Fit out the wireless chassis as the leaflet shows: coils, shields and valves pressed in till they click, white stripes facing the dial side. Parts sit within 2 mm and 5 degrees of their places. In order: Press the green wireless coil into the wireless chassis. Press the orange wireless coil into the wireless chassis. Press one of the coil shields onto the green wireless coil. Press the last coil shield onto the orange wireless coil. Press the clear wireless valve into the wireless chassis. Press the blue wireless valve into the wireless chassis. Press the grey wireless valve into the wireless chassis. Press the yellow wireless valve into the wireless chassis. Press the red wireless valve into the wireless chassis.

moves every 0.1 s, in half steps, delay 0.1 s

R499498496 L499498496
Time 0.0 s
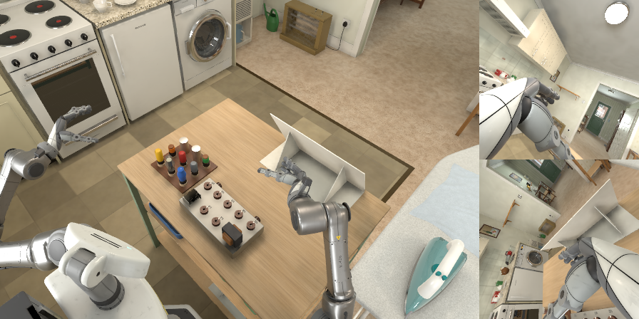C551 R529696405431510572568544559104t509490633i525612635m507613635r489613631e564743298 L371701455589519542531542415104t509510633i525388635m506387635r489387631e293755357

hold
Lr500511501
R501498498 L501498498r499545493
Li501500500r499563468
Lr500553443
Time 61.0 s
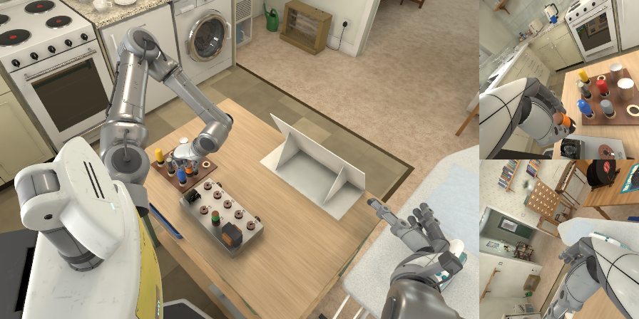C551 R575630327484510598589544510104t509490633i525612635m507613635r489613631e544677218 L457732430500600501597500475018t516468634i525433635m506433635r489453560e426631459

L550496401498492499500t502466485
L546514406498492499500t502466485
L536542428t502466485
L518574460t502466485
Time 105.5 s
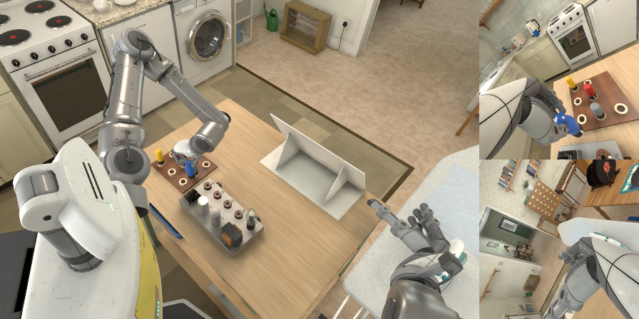C551 R575630327484510598589544510104t509490633i525612635m507613635r489613631e544677218 L458734437501600501590500456019t516466634i526430635m506430635r489453560e426632459

L583494432498476499500t502468486
L583494432498476499500t502468486
L586494431498476499500t502468486
L586494431501476498500t502468486e600526482
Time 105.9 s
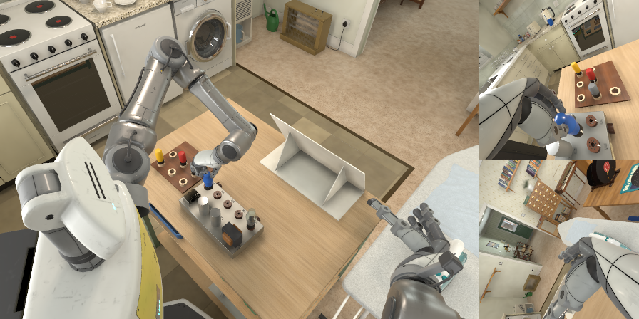C551 R575630327484510598589544510104t509490633i525612635m507613635r489613631e544677218 L476732423500600501596500473019t516466634i526430635m506430635r489453560e447639459

L585494433501476498500t502468486e598522475
L583496434499476497500t502468486
L574508441499478497500t502468486i497517494
L557524452498482499500t502468486
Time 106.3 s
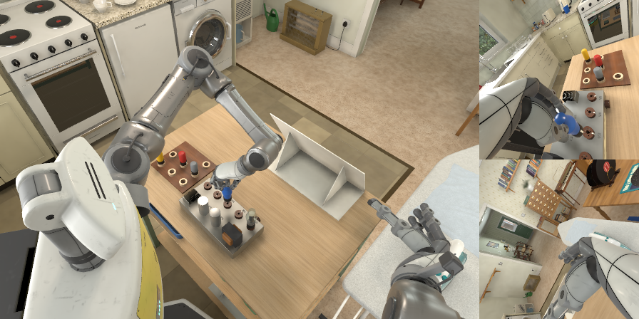C551 R575630327484510598589544510104t509490633i525612635m507613635r489613631e544677218 L494732409500600501599500490019t516466634i526430635m506430635r489453560e467644455

L533534472t502468486
L510534489t502468486
L499522497t502468486
Lt502468486
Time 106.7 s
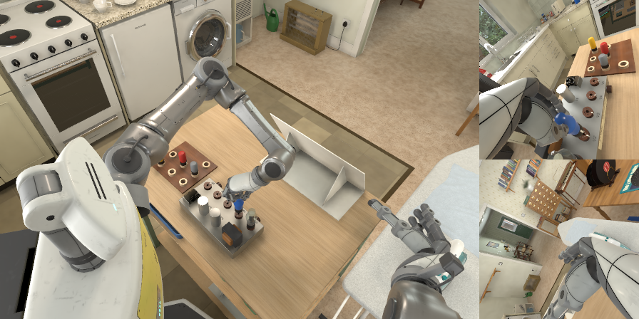C551 R576630327484510598589544510104t509490633i525612635m507613635r489613631e544677218 L502738403499600500600501498019t516466634i525430635m506430635r489453560e476650451

L498498499501500498500t502468486
Lt502468486
L498500499t501468486
L500508500499502502500t501468486
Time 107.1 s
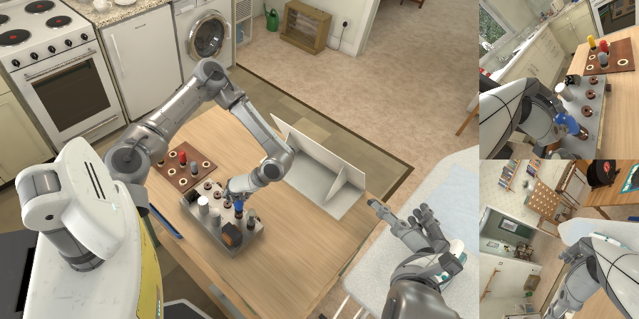C551 R575630327484510598589544510104t509490633i525612635m507613635r489613631e544677218 L502739403500600501600500498019t516466634i525430635m506430635r489453560e476650451

L502516501497502503500t501468486
L502522501497502503500t501468486
L500526500t501468486
L498524499t501468486
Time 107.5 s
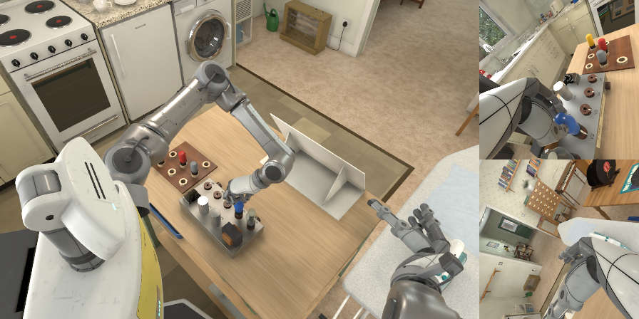C551 R575630327484510598589544510104t509490633i525612635m507613635r489613631e544677218 L502742403498600499600502497019t516466634i525430635m506430635r489453560e477652451

L498522499t501468486
L498524499t501468486
L497528501t504467485m500516493
L499528502t504467486
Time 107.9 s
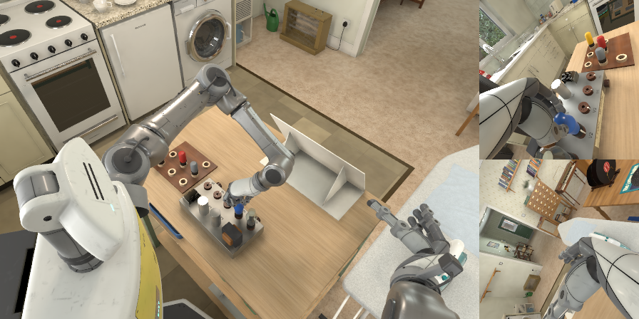C551 R575629326484510598589544510104t509490633i525612635m507613635r489613631e544677218 L502745403498600499600502496020t516466633i525430635m506430634r489453560e478654450

Lt504467486
Lt504467486
Lt504467486
L497524501t504467486
L497514501t504467486
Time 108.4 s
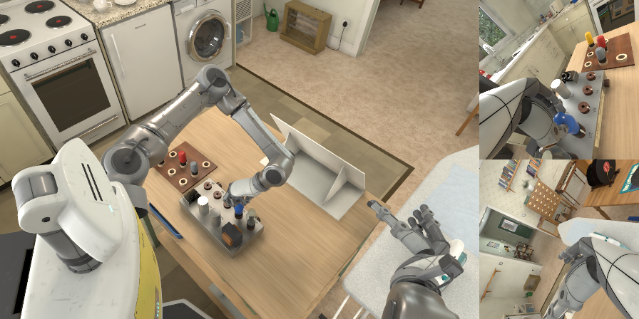C551 R575630326484510598589544510104t509490633i525612635m507613635r489613631e544677218 L502745403498600499600502496020t516465633i526430635m507429634r489453560e478655450

L497504501t504467486
L497498501t504467486
L498492499t504467486
L498492499t504467486m499517493
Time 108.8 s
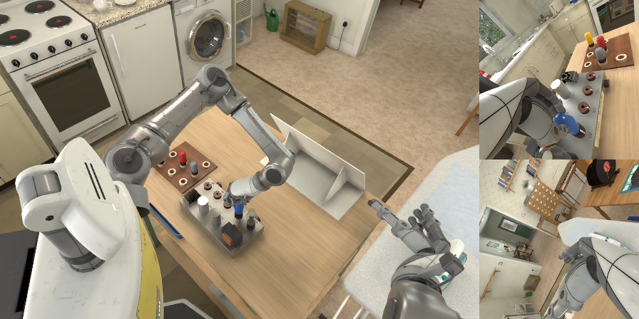C551 R576630327484510598589544510104t509490633i525612635m507613635r489613631e544677218 L502745403498600499600502496020t516465633i526430635m507429635r489453560e477654450

Lt504468486
Lt503468486
Lt504468486
Lt502475490i498513496m500513495
L498498499t501491498i499504499m500504499
L498502499t500501500i500499500m500499500
hold
Li500499500m500499500
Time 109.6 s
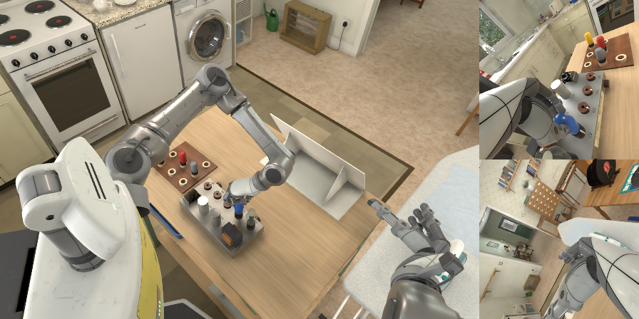C551 R575630327484510598589544510104t509490633i525612635m507613635r489613631e544677218 L502745403498600499600502496022t516467634i525429635m506428635r489453560e477654450

Lt500500499m500499500
Lt500502500i500497500m500497500
Lt500503500i500497500m500496500
hold
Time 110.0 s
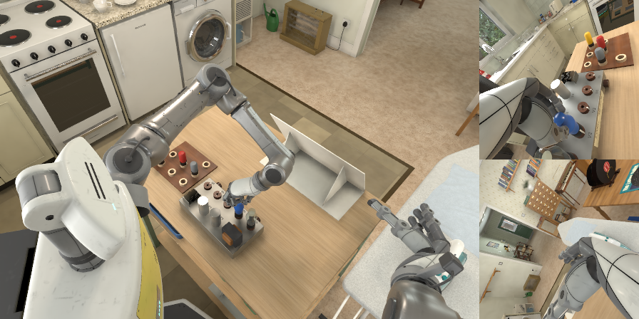C551 R575630327484510598589544510104t509490633i525612635m507613635r489613631e544677218 L502745404498600499600502496026t515469633i526426635m506426635r489453560e477654450

L497496497t499504500m500499500r500502504
L497478497i500501500m500502500r500501505
L496460501t500502501r500501506
L484448516500492500500t500501501r500501506e475466510
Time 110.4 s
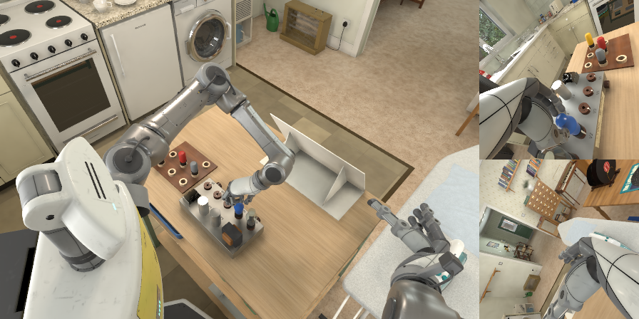C551 R575630327484510598589544510104t509490633i525612635m507613635r489613631e544677218 L502742403498600499600502496031t515472633i526425635m506425635r489454564e477653450

L467448533500484500500e450458521
L448470556500474500500r500502504
L433498574500466500500t500502500i500498500m501498500
L426514584502462501500
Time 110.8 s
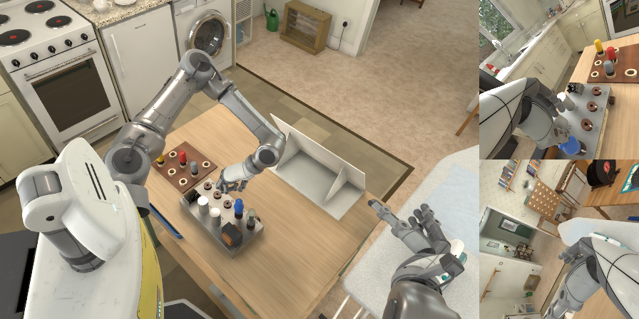C551 R575630326484510598589544510104t509490633i525612635m507613635r489613631e544677218 L495734412499600499599501510031t515473634i526426635m506426635r489456570e466645455

L426516584502460501500m500498500
L426514582502460501500
L426514582501460498500
L425514581501462498500
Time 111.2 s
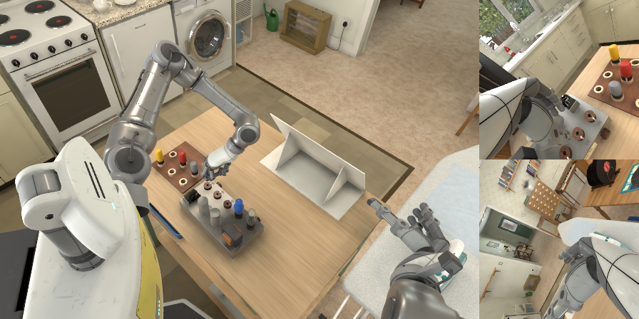C551 R575630327484510598589544510104t509490633i525612635m507613635r489613631e544677218 L480738431499600499592501539035t514475634i526424635m507423635r489457571e443641460

L425514581503462499500
L426512582503462499500
L429514581503462499500
L434522572501466498500
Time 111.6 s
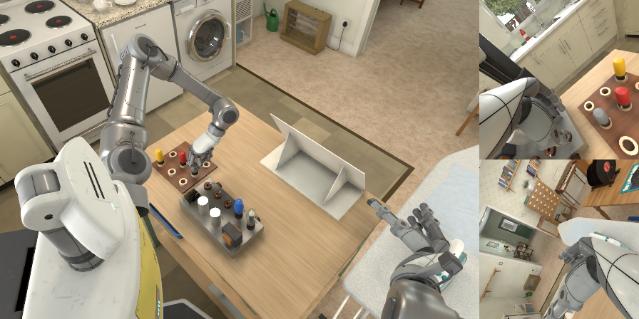C551 R575630327484510598589544510104t509490633i525612635m507613635r489613631e544677218 L464741449500600500578500563035t514475634i526424635m507423635r489457571e426636460

L444532561501470498500
L466538537502482501500
L487536512
L499522497
